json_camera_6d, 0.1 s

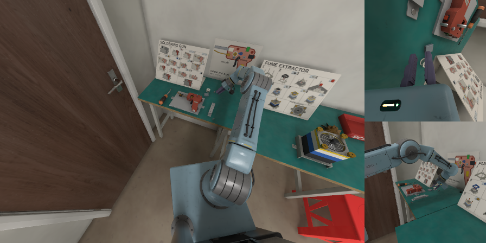R 266 -223 910, -67 50 55, -71 -20 -67, 17. Head -9 55. Camera 687, 0 -57 -82
{"arm": {"position": [0.266, -0.223, 0.910], "rotation": [0.226, 0.841, -0.492, -0.711, -0.203, -0.673], "gripper": 0.017}, "head": [-0.149, 0.960]}

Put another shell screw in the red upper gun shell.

{"arm": {"position": [0.268, -0.226, 0.916], "rotation": [0.465, 0.817, -0.341, -0.678, 0.081, -0.731], "gripper": 0.017}, "head": [-0.150, 0.960]}
